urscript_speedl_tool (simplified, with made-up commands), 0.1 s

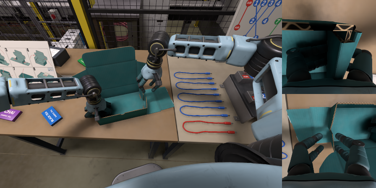R 32 451 366, -13 99 -3, -96 -13 -24, 30, tips 19 -23 131, 19 23 131, -19 23 131, -19 -23 131. L -212 570 281, -10 99 -2, -95 -10 -28, 3, tips 19 11 105, 19 -8 103, -19 -9 103, -19 10 104. Base. Camera 567, 0 81 58, 100 0 0

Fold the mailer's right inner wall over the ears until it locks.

right: speedl(in_tool([-0.042, -0.170, -0.020, -0.63, 0.00, 0.00]), a=5)
right: rq_move(186)
right: set_thumb([0.000, 0.000, 0.000])
right: set_index([0.000, 0.000, 0.000])
right: set_middle([0.000, 0.000, 0.000])
right: set_ring([0.000, 0.000, 0.000])
left: speedl(in_tool([0.000, 0.000, 0.000, 0.00, 0.00, 0.00]), a=5)
left: rq_move(255)
left: set_thumb([0.000, 0.000, 0.000])
left: set_index([0.000, 0.000, 0.000])
left: set_middle([0.000, 0.000, 0.000])
left: set_ring([0.000, 0.000, 0.000])
set_base([0.000, 0.000, 0.00])
